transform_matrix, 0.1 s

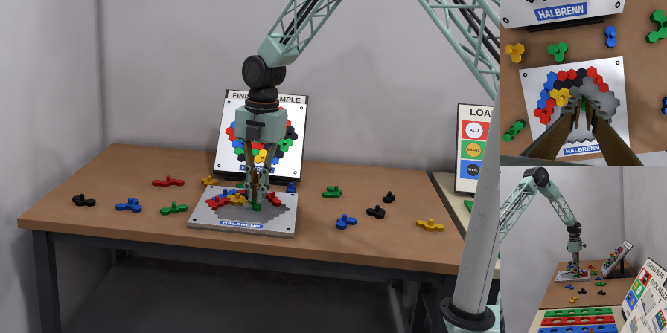R 525 622 48, 0 0 -100, -27 -96 0, 11. Base. Camera -824 518 609, 94 9 -34, 11 -99 5
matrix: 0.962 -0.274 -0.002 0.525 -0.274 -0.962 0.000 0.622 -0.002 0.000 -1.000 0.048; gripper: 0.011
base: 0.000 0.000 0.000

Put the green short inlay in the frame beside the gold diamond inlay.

matrix: 0.962 -0.273 -0.001 0.525 -0.273 -0.962 0.001 0.623 -0.001 0.000 -1.000 0.048; gripper: 0.026
